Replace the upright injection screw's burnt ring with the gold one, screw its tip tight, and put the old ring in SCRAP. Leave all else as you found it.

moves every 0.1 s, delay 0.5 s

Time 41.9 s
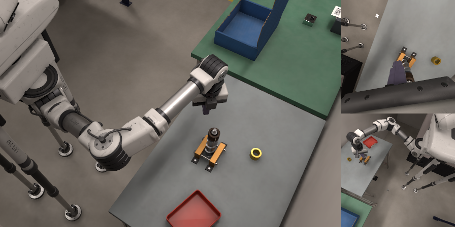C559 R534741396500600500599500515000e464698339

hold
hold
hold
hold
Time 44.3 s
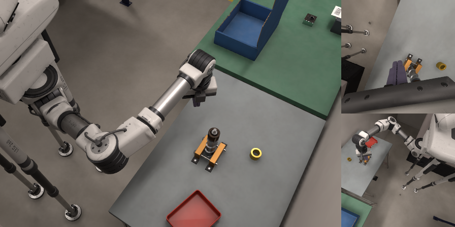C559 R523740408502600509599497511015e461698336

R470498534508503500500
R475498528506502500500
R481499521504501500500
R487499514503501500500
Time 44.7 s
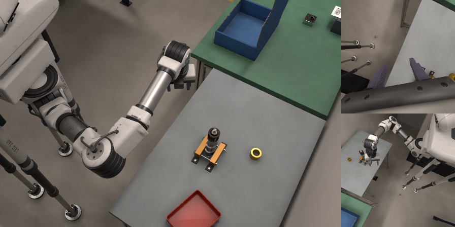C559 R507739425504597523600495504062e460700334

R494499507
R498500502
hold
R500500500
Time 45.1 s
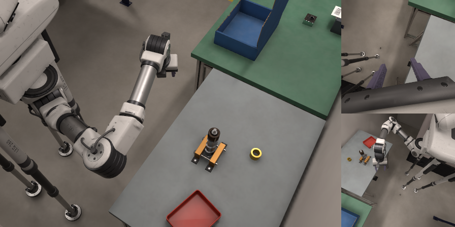C559 R495739439506594533600494500062e461700335

hold
B493501500
B482504500
B469506500
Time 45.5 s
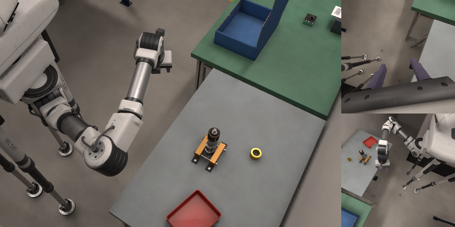C559 R492739441506594534600494499062e461700336

R498499501500500500500 B457509500
B448510499
B442512499
R500499501 B438512499
B437513500
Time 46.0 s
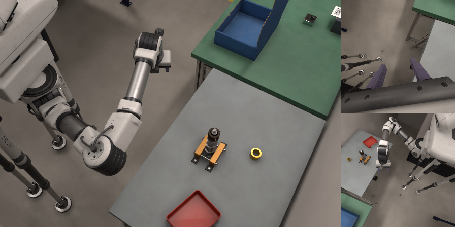C559 R490739443506594535600494499062e459700338

B439512500
B445511500
B452510499
B462508499
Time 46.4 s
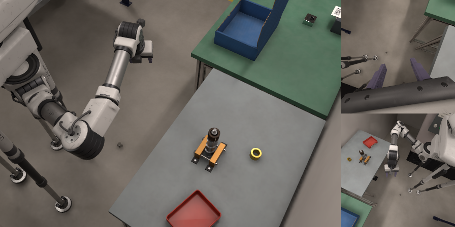C559 R470739458506594535600494499062e436700354

B474505500
B487502500
hold
R501501499
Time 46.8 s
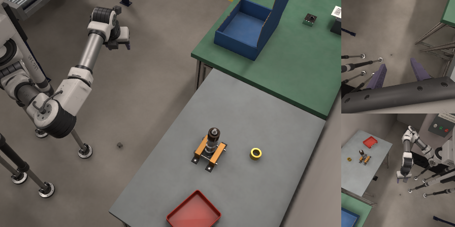C559 R449738473506594535600494499062e416700369

hold
hold
hold
hold
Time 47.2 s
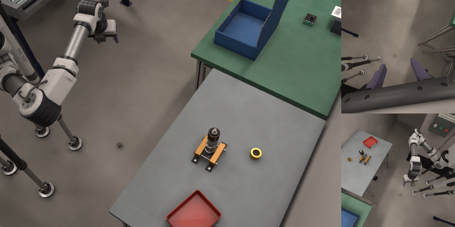C559 R441738479506594535600494498062e410700373

hold
R500501500
R500504500e500504500
R500508500e500508500
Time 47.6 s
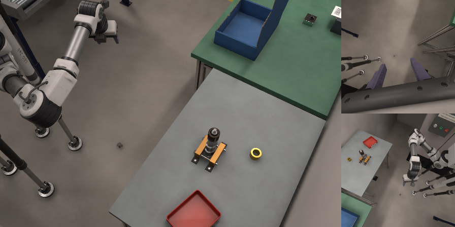C559 R442739478506594535600494498062e410700373

R500512500e500512500
R500515500e500516500
R500519500e500520500
R500522500e500522500
R500526500e500523500
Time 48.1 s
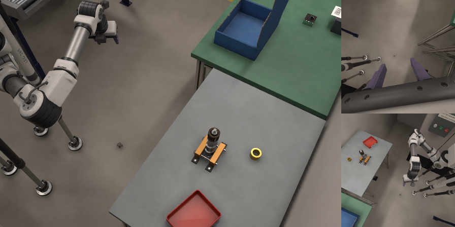C559 R442740478506594535600494499062e410700373

R500528500e500524499
R500524500e500523499
R500521500e500521500
R500520500e500521500
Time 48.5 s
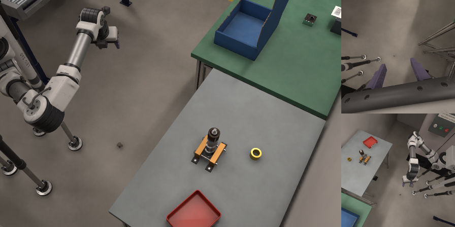C559 R442747478506594535600494498062e410707373

R500521500e500521500
R500521500e500521500
R500521500e500521500
R500521500e500521500
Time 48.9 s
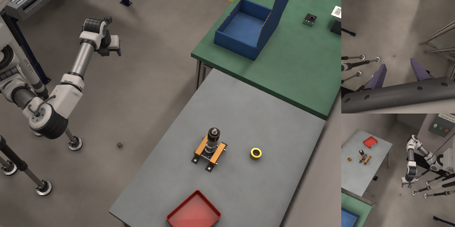C559 R442759479506594535600494498062e410719373

R500520500e500521500
R500522500e500521500
R500521500e500521500
R500520500e500521500
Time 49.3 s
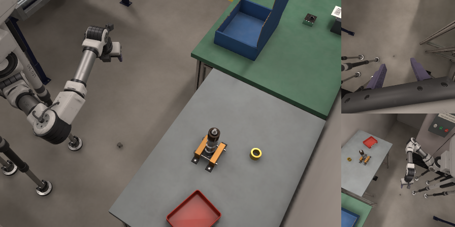C559 R442767479506594535600494498062e410726373

R500521500e500521500
R500521500e500521500
R500522500e500521500
R500521500e500521500
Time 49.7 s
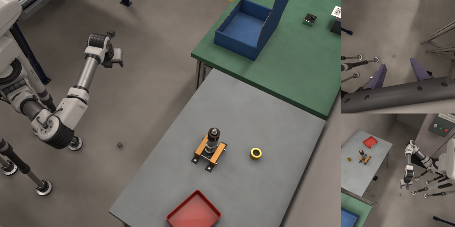C559 R442776479506594535600494499062e410735373

R500520500e500520500
R500520500e500520500
R500519500e500520500
R500520499e500521500
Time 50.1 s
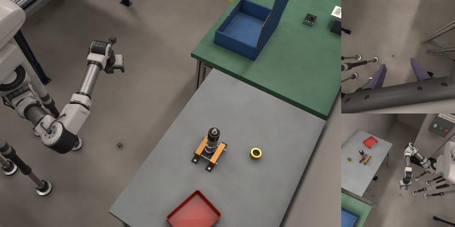C559 R442786479506594535600494498062e410746373

R500520500e500520500
R500520500e500520500
R500519500e500520500
R500520500e500520500
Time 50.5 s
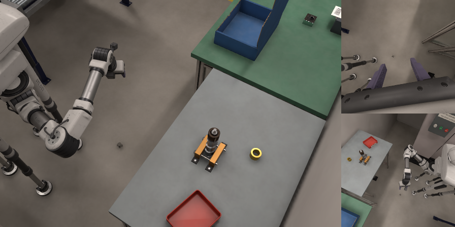C559 R442794479506594535600494498062e410753373

R500520500e500519500
R500519500e500518500
R500518500e500518500
R500519500e500519500
